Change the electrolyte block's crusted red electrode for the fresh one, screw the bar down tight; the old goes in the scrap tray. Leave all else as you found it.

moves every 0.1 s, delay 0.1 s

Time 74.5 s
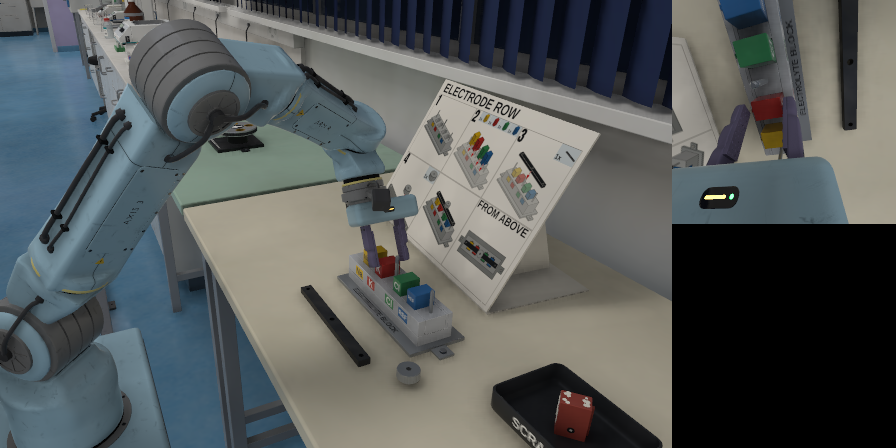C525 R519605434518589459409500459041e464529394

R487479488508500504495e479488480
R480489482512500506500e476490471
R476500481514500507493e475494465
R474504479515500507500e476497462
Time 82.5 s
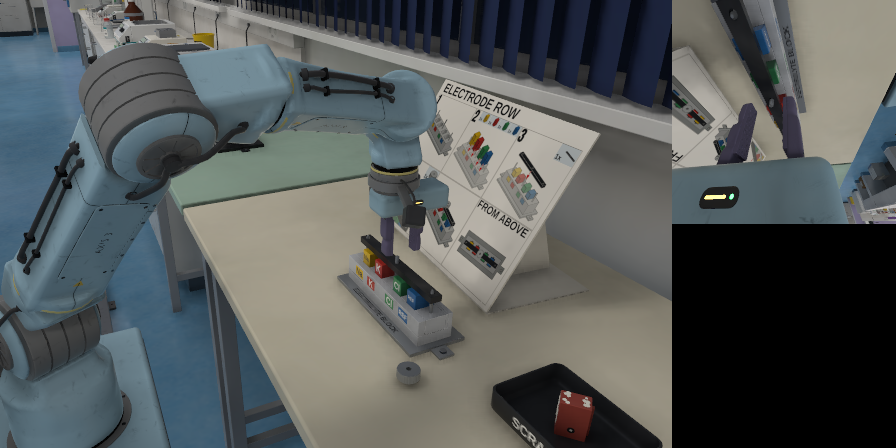C525 R522595421500600500407500464032e459531371

R498500447500509500504e479498476
R498501447500509500500e481500476
R497509453500508501500
R498520465500507501500
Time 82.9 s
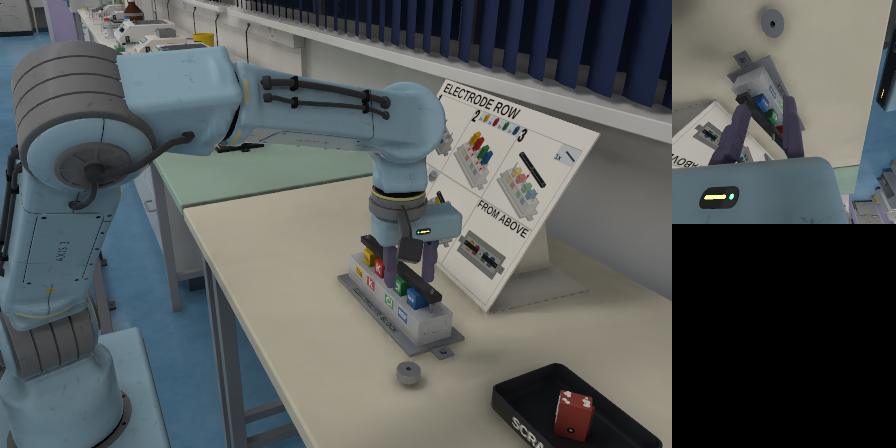C525 R521594401500600500403500475039e450530361

R500529477500505500500
R500532489
R500528498
R500520501
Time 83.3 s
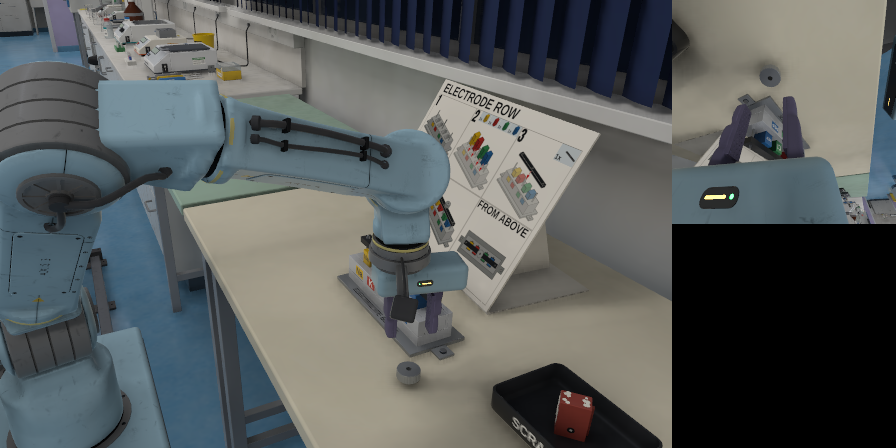C525 R520605387500600500401500484039e449533354

R499510501
R499504500
hold
hold
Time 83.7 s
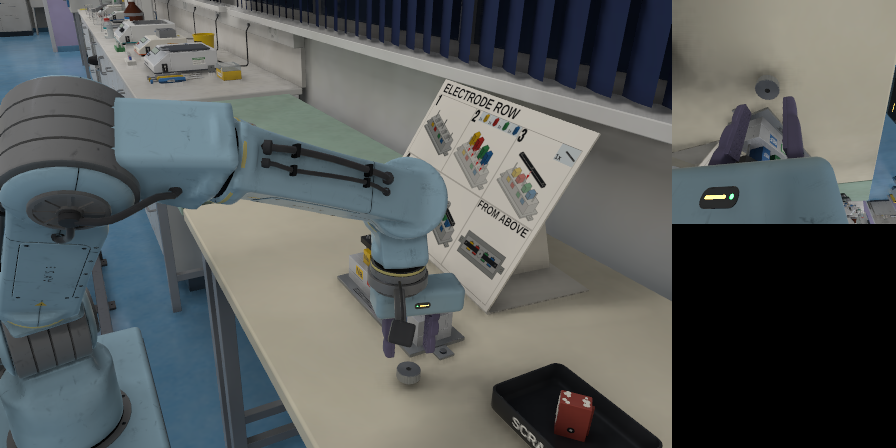C525 R520611388500600500401500484039e451535353

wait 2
R501503499
R501507499e503506495
R501512499
R501515499
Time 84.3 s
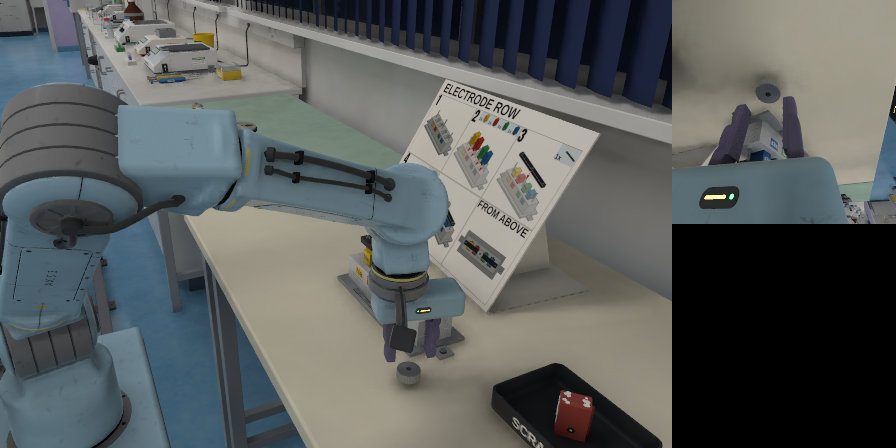C525 R520613387500600500401500484039e451536352

R500516500
R500515500
R502510500
R504506501
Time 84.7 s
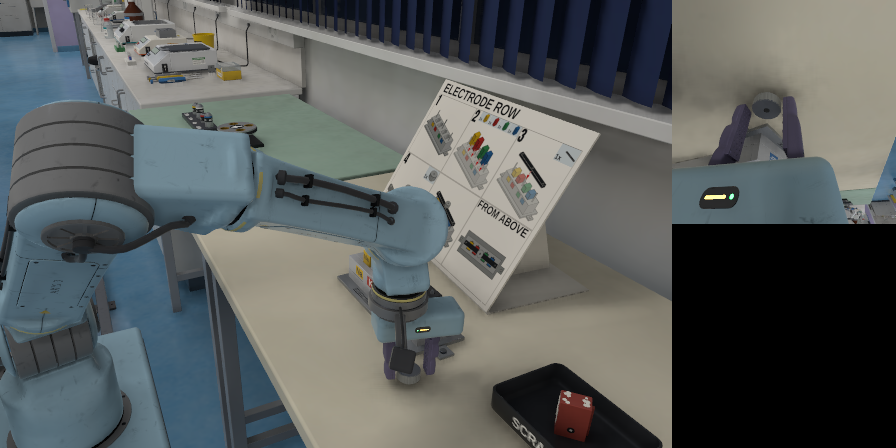C525 R520620387500600500401500484039e454539351

hold
hold
hold
R500500500500500500461
hold
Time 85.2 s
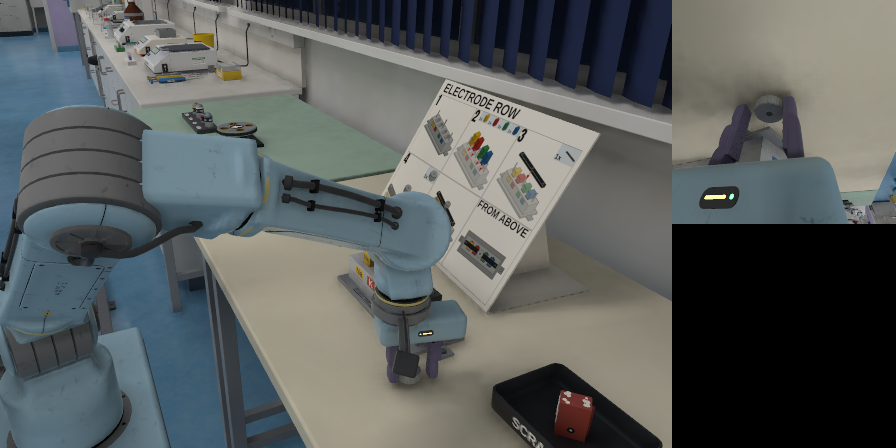C525 R521621387500600500401500484039e455540351

hold
hold
hold
hold
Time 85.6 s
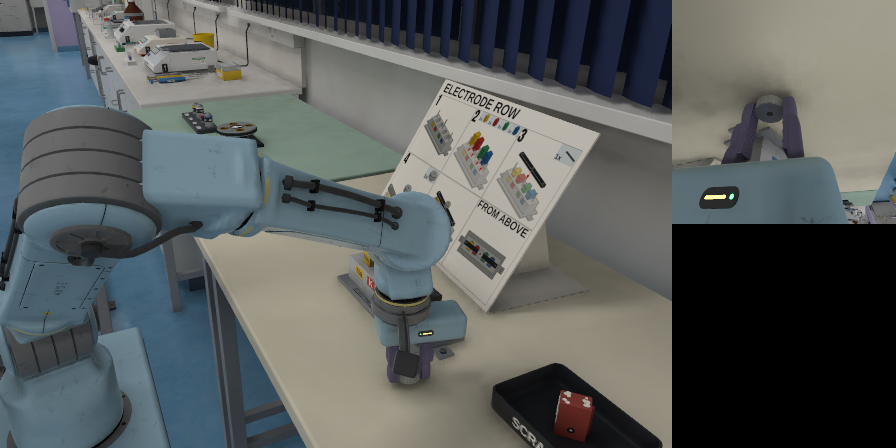C525 R521621387500600500401500484029e455540351

R500497500
R500493500
R500485500
R500476500
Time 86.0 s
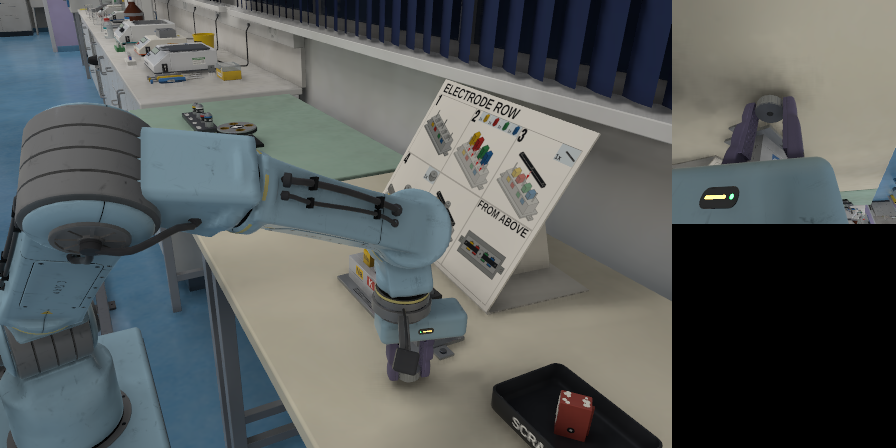C525 R521620387500600500401500484028e455539351

R500466500e489488506
R500460500e488487508
R500458504500495500500e489487511
R501459513500487500500
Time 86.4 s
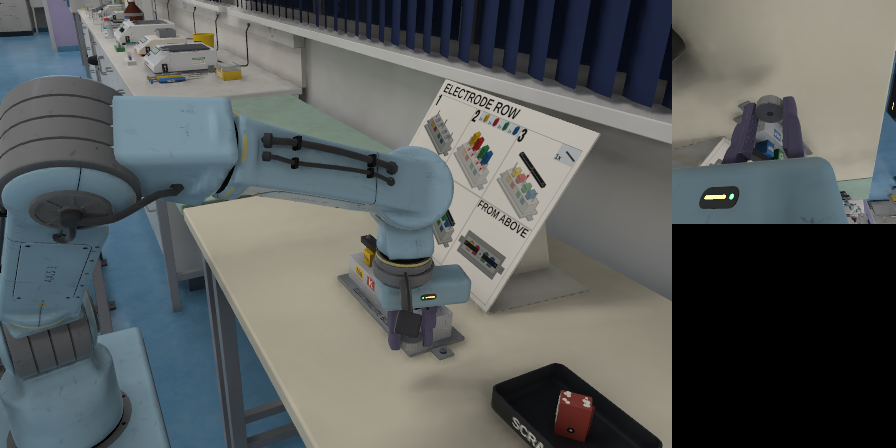C525 R521608387500600500401500484028e450534354

R502469523500476501500
R503482534500465501500
R504493541500457500500
R504499544500455500500e523509510
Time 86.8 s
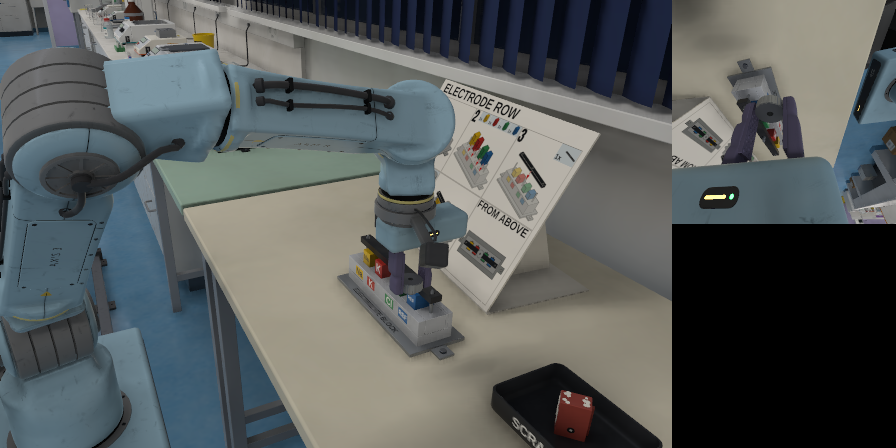C525 R522592397500600500413500451028e451531360

R504500544500455500500e525510510
R504500544501454500500e525510514
R503502539501459500500e522509515
R503506533500465500500e520510513
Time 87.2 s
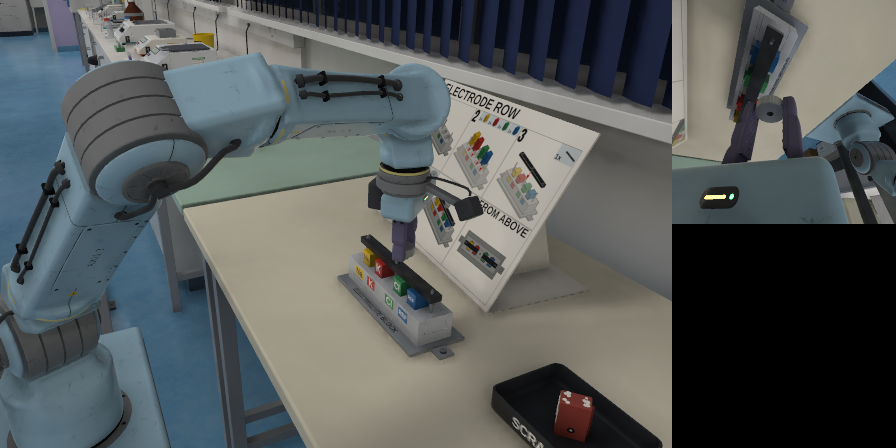C525 R524592414500600499455499411028e461535365

R502509522500476500500
R500510511501489500500
R500507502
R500503500500500500500
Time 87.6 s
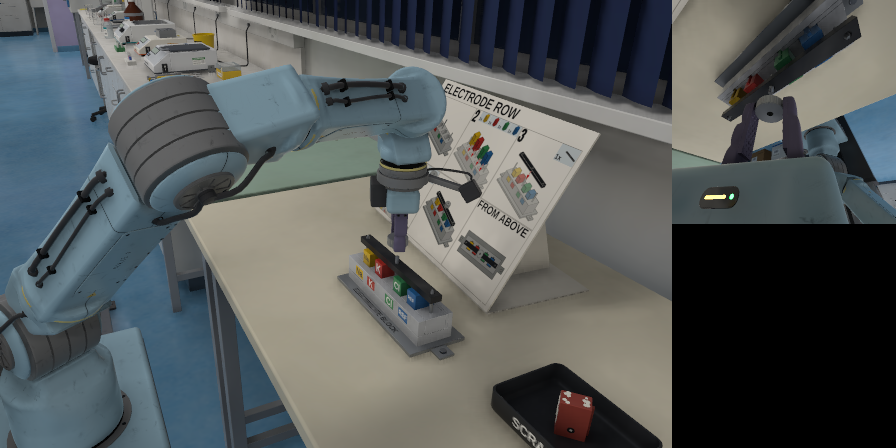C525 R525595426500600500499500400028e467538369

R500501500
hold
hold
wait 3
R501502500
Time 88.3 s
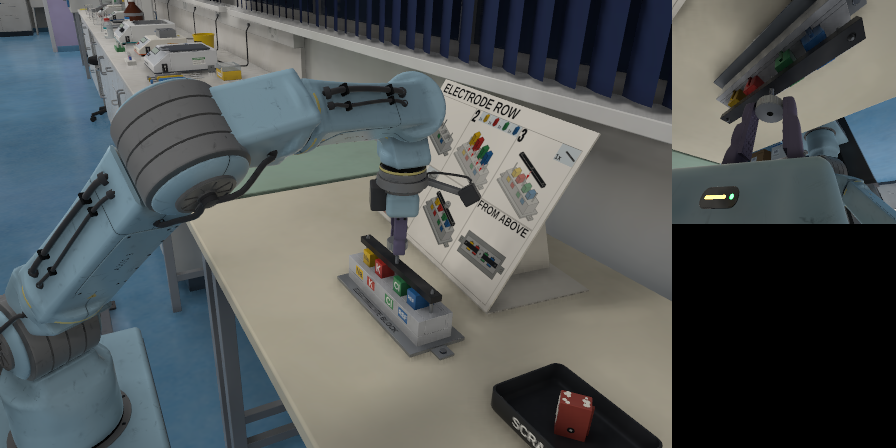C525 R525596426500600500499500400028e468539369

R502505500
R502507500
R501507500
R500507500
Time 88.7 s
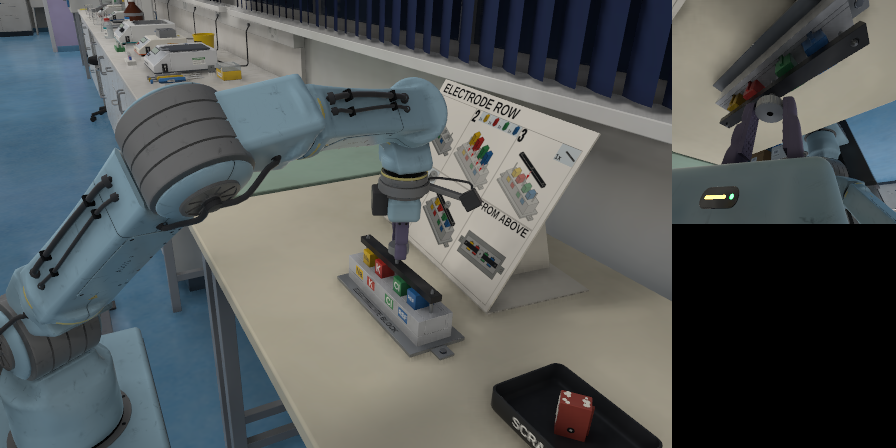C525 R526598426500600500499500400028e469539369

R500506500
R500503500
hold
hold
R498501500500514500500
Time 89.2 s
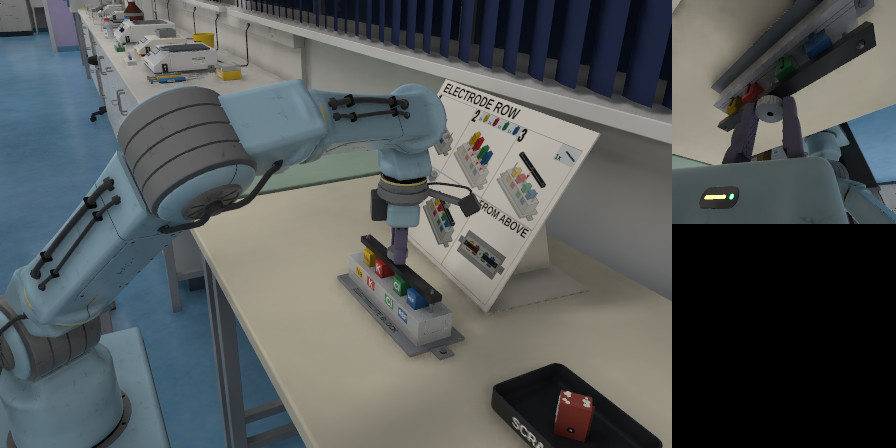C525 R525600426500600500499500400028e469540368

R496501500500530500500
R494502502500543500500e483478517
R493502503499551500500e473465535
R494502504499553500500e475469538
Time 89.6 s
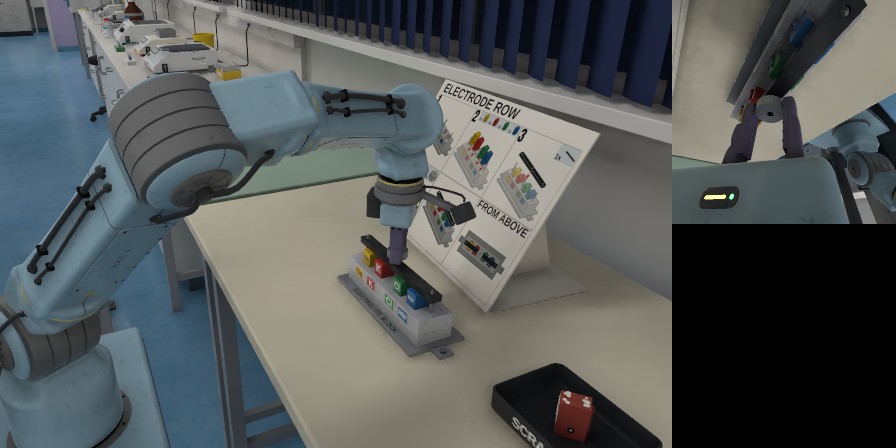C525 R524600427500600501461501408028e466536372

R495501505499553500500
R497501505499552500500
R498501506499552500500
R499501506499553500500
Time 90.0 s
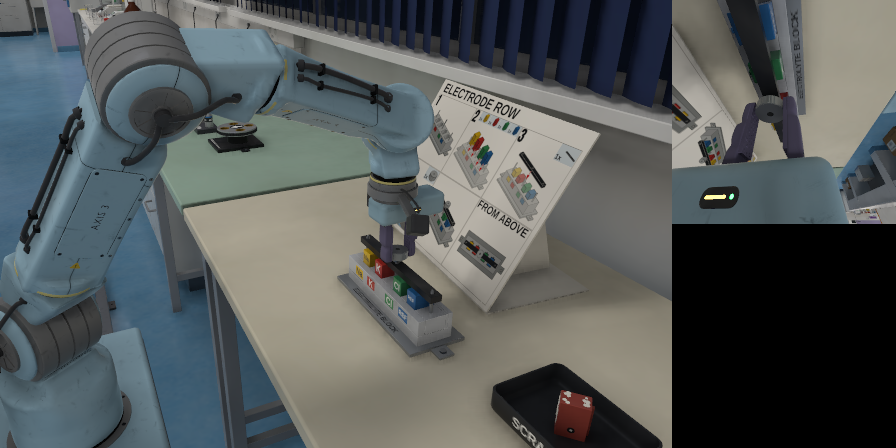C525 R522600429500600500407501463028e458526384

R500501507500553501500
R502501506500553501500e500497513
R503501506499554501500e501498513
R504501505500554501500e501499513
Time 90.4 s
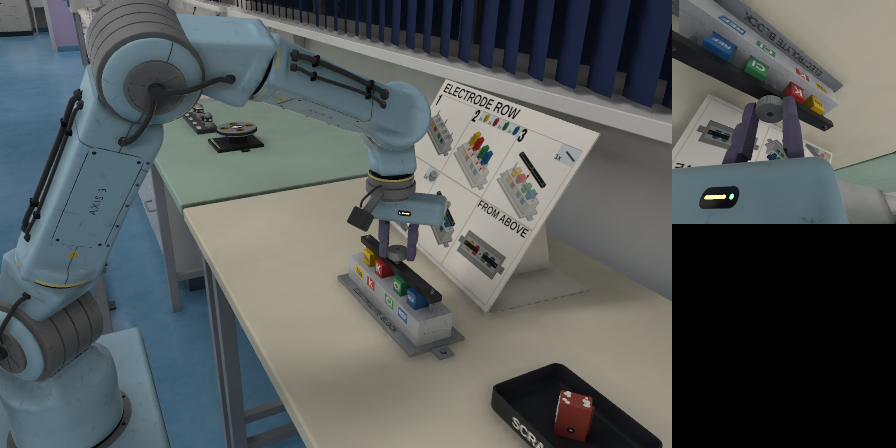C525 R522600431500600500408500540028e456523391

R505501504500554500500e501500513
R506501503500554500500
R507501502500555500500
R507501500500556500500
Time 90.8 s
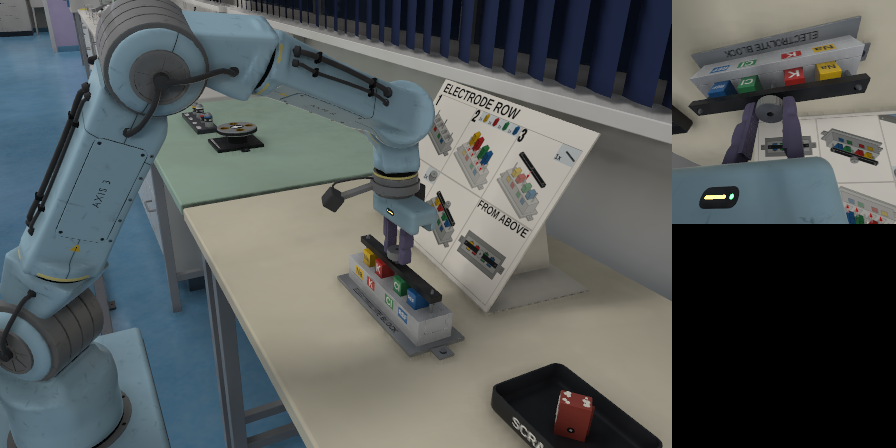C525 R524600433500600500465500594028e456523397

R507501499500555500500
R507501497500555501500
R506501496500557501500e502501507
R506501494499556500500e501500506
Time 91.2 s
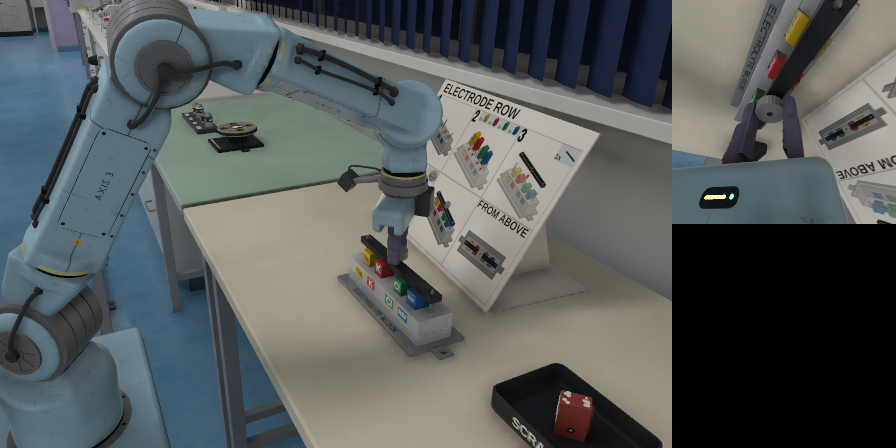C525 R527600433500600500547500589028e456522403

R504501493499556500500
R503501493500555500500
R502501492500556501500
R500501492499556501500
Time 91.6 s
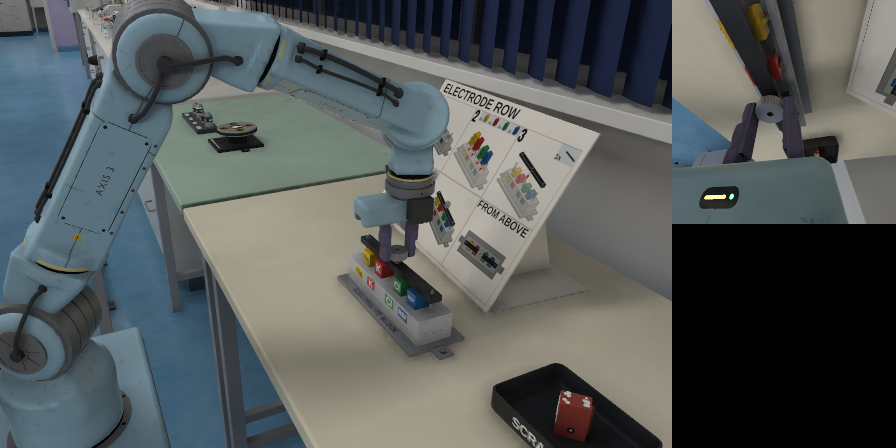C525 R529600431500600500597499525028e455522406

R499501492499556500500
R497501493499555500500e496498505
R496501493500554501500
R495501495500553501500
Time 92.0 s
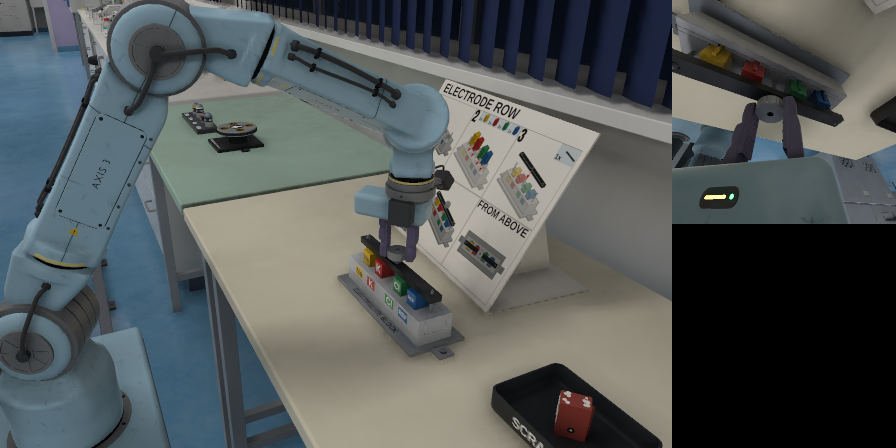C525 R528600428500600500584500445028e454521409

R494501496499552501500
R495501497499542501500
R496501498500530500500
R498501499500516500500
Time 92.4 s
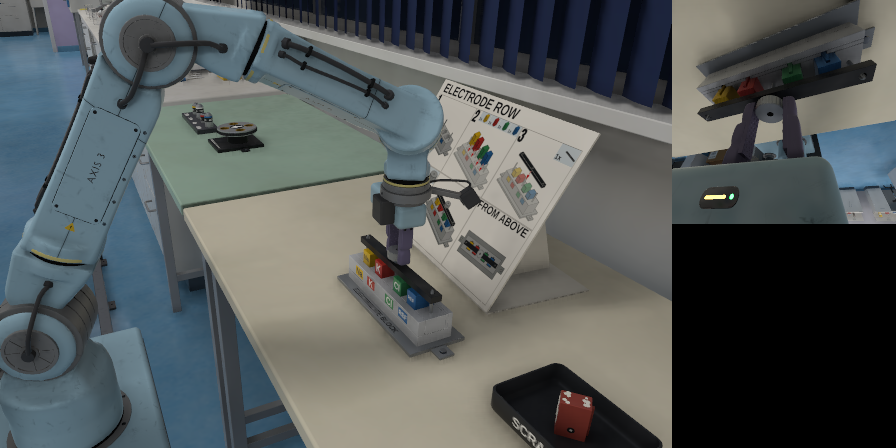C525 R526600427500600500526500403028e451520412

R499501499
hold
hold
R499501498500500500511
R500501497500498500500
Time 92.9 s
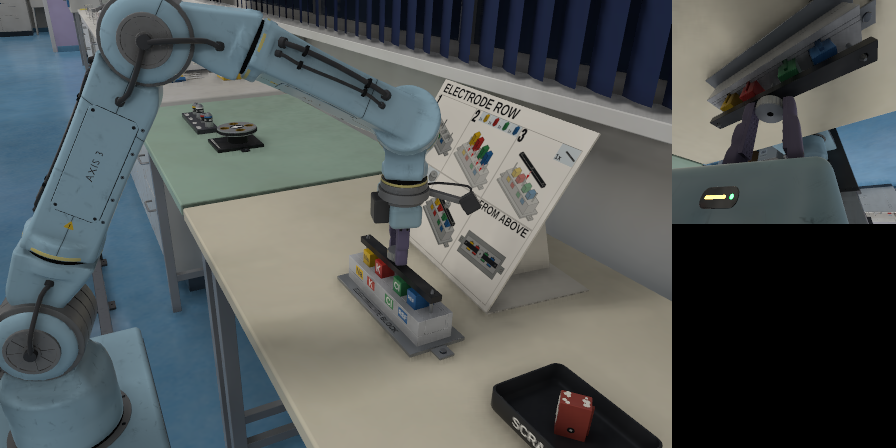C525 R526600426500600500512500401028e450520413

R502501497500486500500
R505500500500471500500
R506500502500458500500
R507500504500450500500e509504491
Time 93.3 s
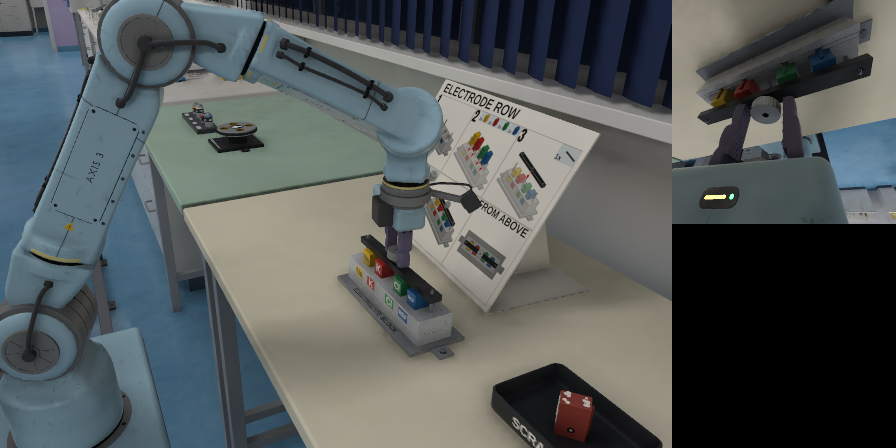C525 R527600426500600500532500405039e451520412

R506500506500446500500e509504490
R505500507500444500500e508504491
R503500508500443500500
R502500508500444500500
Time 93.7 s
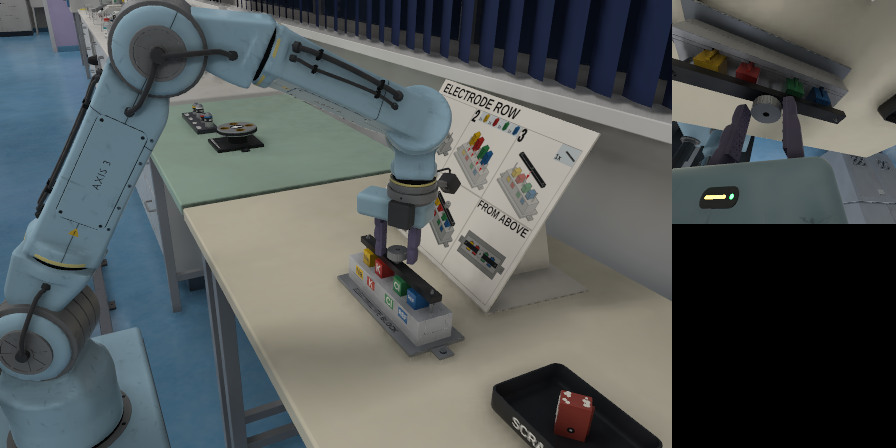C525 R529600428500600500590500456039e455522408

R500500509500444500500
R498500509500444500500
R497500508500444500500e503502491
R495500507500444500500e503501489
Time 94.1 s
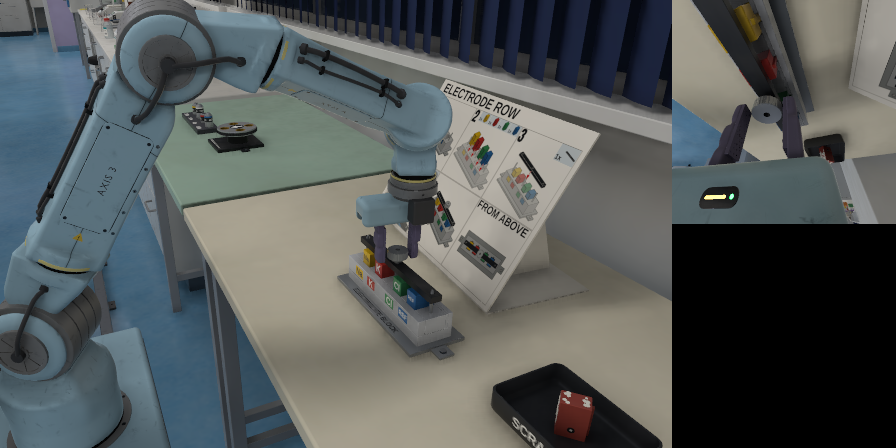C525 R529600431500600500596500528039e456523406

R493500506500444500500
R492500505500443500500
R492500502500444500500
R492500500500447500500
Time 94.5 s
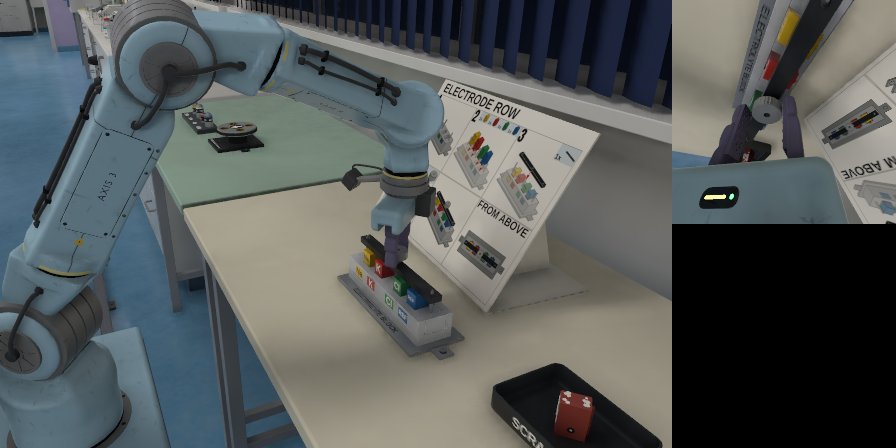C525 R527600434500600500533500595039e457523402

R492500499500446500500e498500486
R492500498500447500500
R492500495500446501500
R493499495500447500500
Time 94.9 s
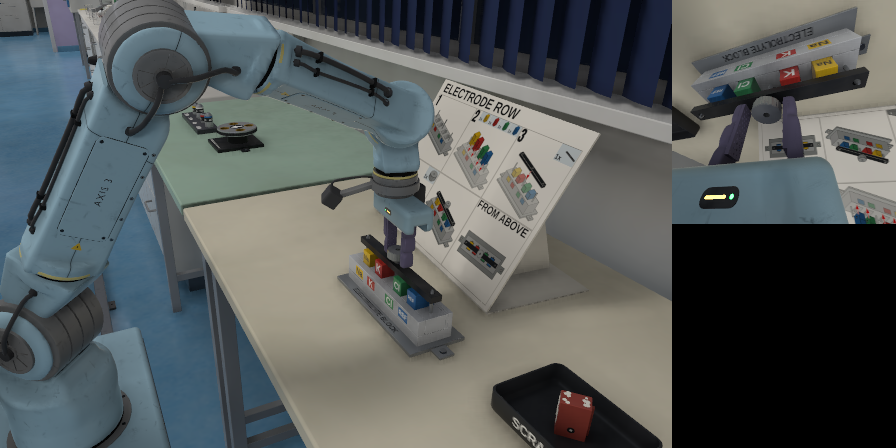C525 R524600434500600500463500593039e456523396

R495500494501447500500
R497500492501447500500e502504482
R498500492500447500500e504505481
R499500491500447500500
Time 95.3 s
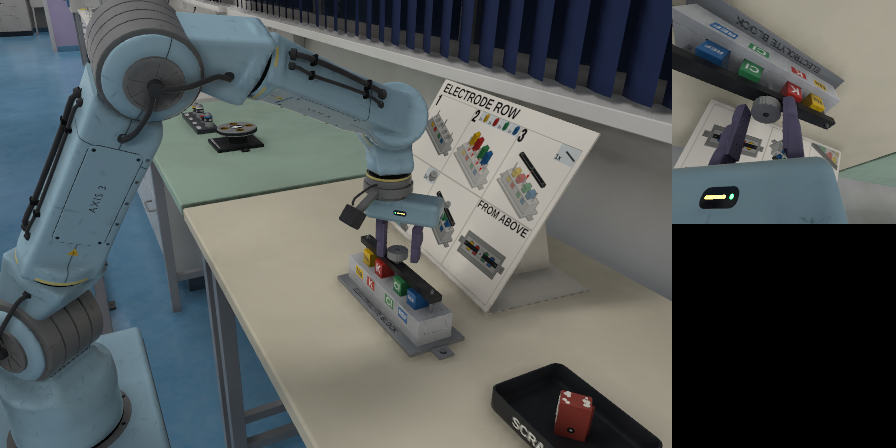C525 R521600432500600500408500539039e455523390

R501500493500450500500
R503500492500449500500
R504500493500448500500
R506500494500450501500e510511483
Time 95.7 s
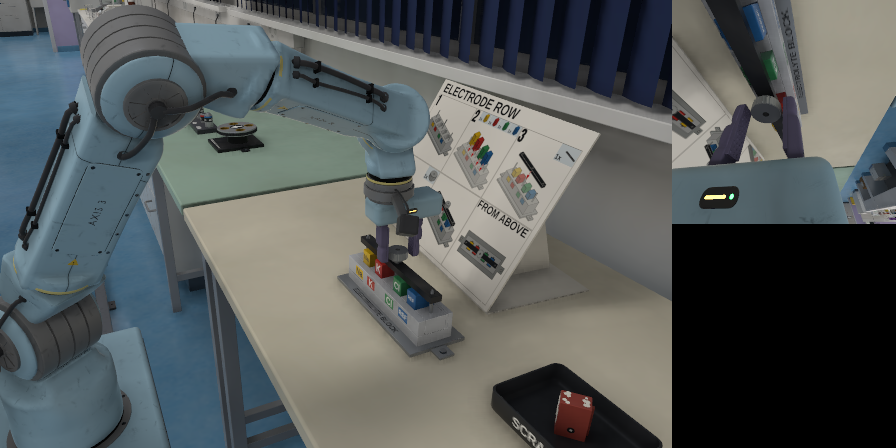C525 R521600428500600500412500453039e457525383

R507500495500448501500e515517479
R508501496501448500500e522528469
R508500498501447500500e529539463
R507500500500458500500e524531476
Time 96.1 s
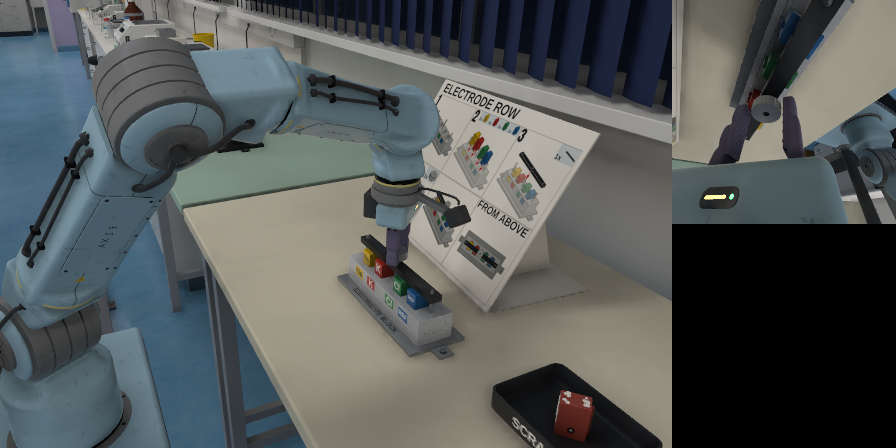C525 R524600426500600500470500405039e463533373

R504500504500470500500e514516492
R501499504500484500500
R501500501500494500461
hold
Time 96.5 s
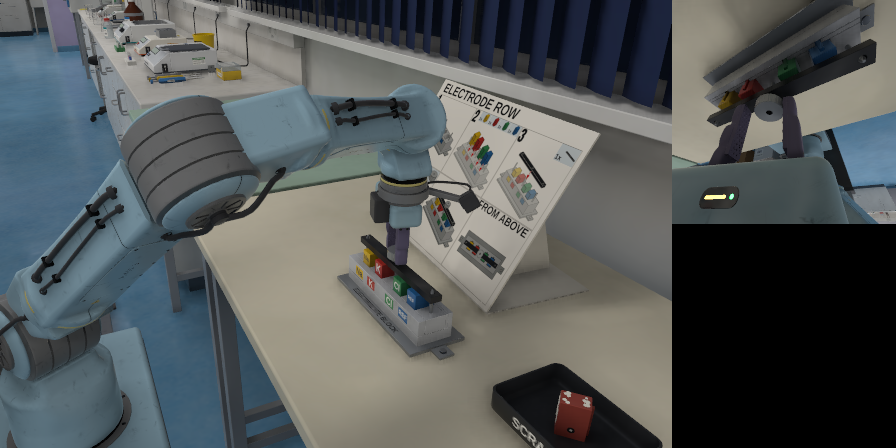C525 R526600426500600500516500401039e470542367

hold
hold
hold
hold
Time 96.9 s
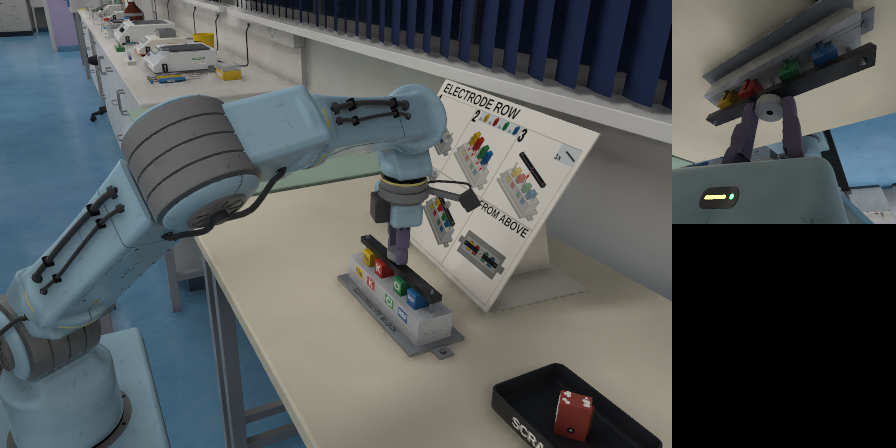C525 R526600426500600500517500401029e470542367

R500501500500501500500
R499501500500512500500
R497501500500526500500
R495501500500540501500e486481513
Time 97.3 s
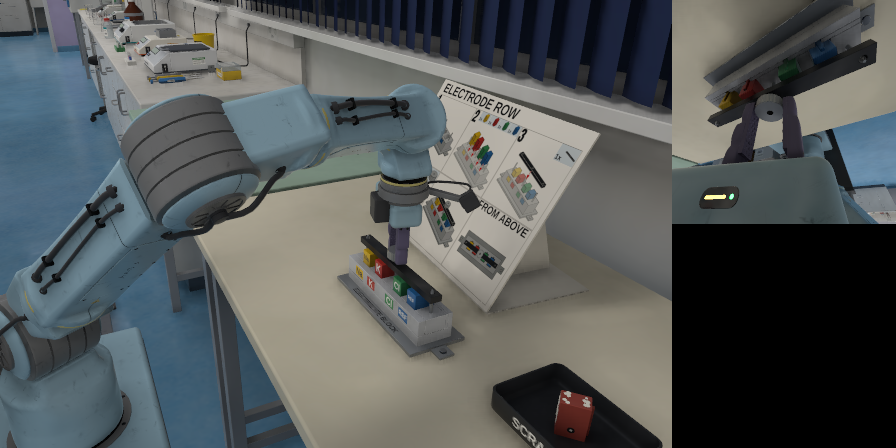C525 R526600426500600500515500401028e470541368

R494501501499550501500e475466531
R494501502499554500500e473465537
R495501503499554500500e480476529
R496501504499552500500e488486520
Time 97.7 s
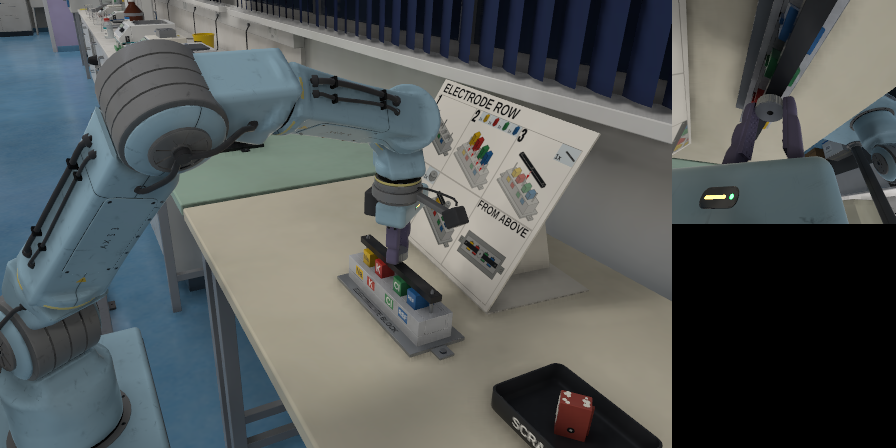C525 R523600427500600501444500417028e461530378

R497501505499553500500e492490517
R498501505499553500500e494493516
R499501506499553500500e495494516
R500501506499553501500
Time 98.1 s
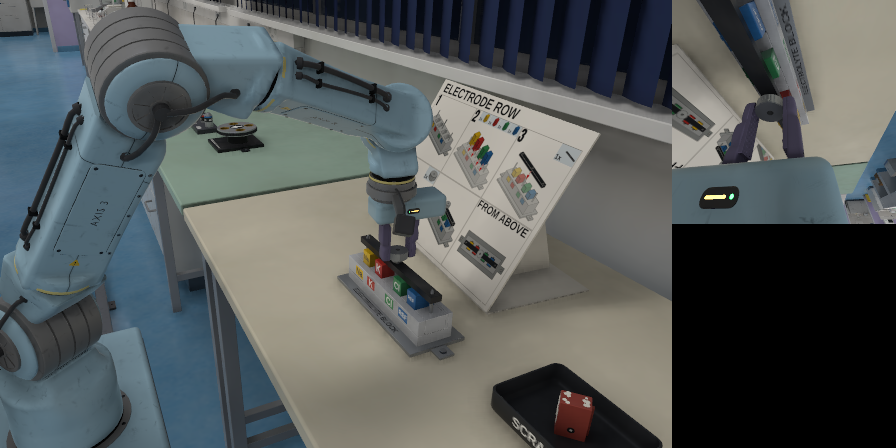C525 R522600429500600501404500471028e457525385

R501501505499553501500
R502501505499552501500
R504501504499553501500
R504501503500552501500e501499512
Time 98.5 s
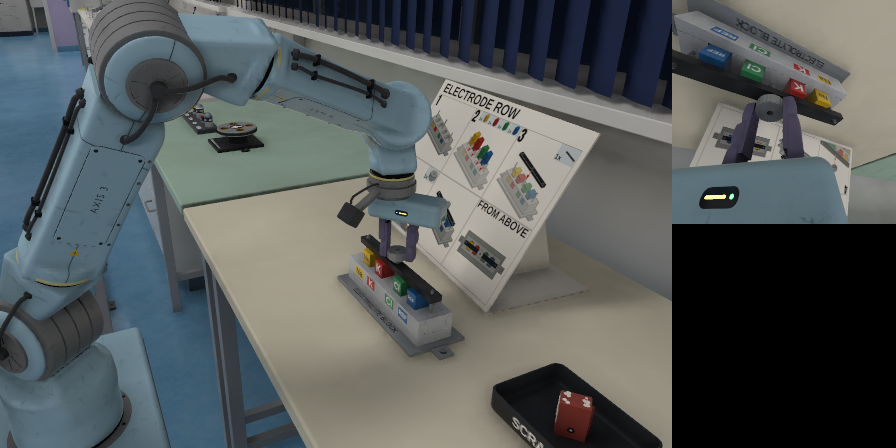C525 R522600432500600500417500556028e456523393

R505501503500554500500e502500510
R506501502500556500500
R506501500500556501500
R506501499500556501500
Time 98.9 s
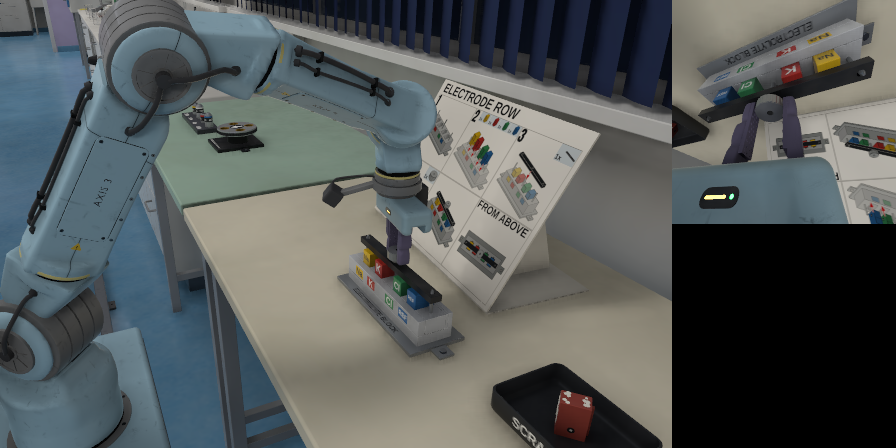C525 R524600433500600500472500596028e456523398

R506501497499555500500
R505501496499555500500
R505501495500556501500e501500507
R504501494500556501500e501500505
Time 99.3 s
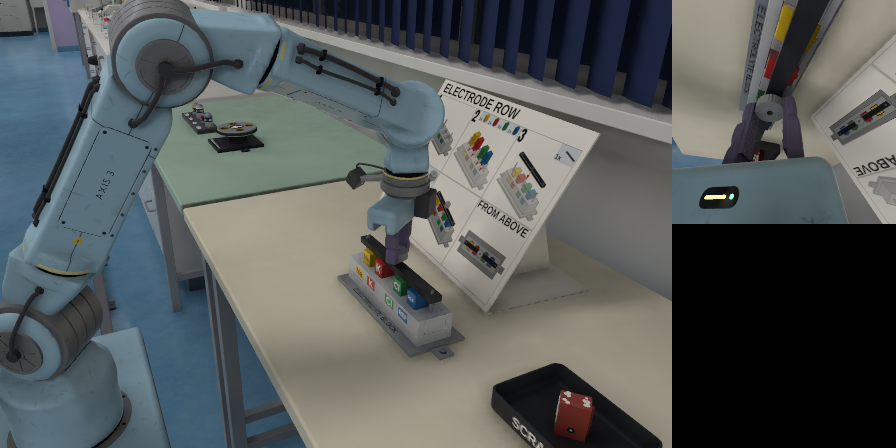C525 R527600433500600500552500586028e456522403

R502501493499555500500e499500507
R501501493499554500500
R500501493500555501500
R498501493500555501500
